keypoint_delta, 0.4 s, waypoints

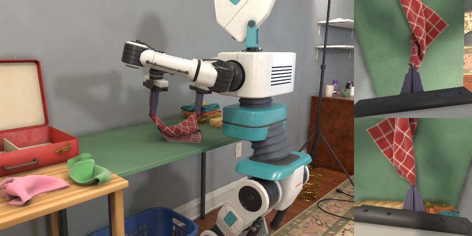R 114 317 1697, -11 99 12, -67 -16 72, 2. L -116 275 1449, -12 99 12, 67 17 -72, 2. Base. Camera 421, 0 20 98, 100 0 0

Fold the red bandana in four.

R493511506502500496496498503 L497504503497499503503501497
